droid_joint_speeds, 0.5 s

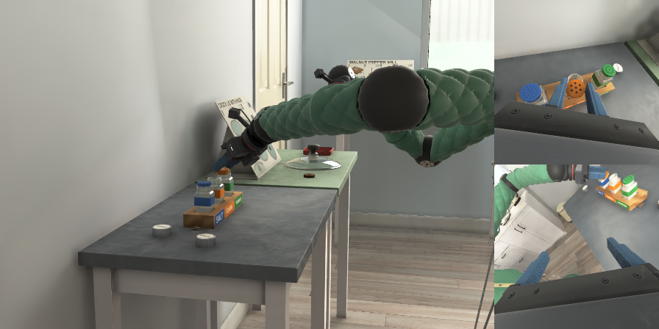R joints 49 39 -36 119 -76 73 -4, 650 -46 1006, -9 87 -49, 91 -13 -39, 110. L joints 97 68 -107 116 -133 36 52, 831 330 898, 76 -28 -59, -35 -94 0, 34. Torso joints 544. Camera 112 1831 1188, 39 -90 -17, -92 -40 -1

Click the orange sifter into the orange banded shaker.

[0.00, 0.00, 0.00, 0.00, 0.00, 0.00, 0.00, 0.00, -0.04, -0.10, 0.03, -0.12, 0.01, -0.02, -0.01, 0.78, 0.000]
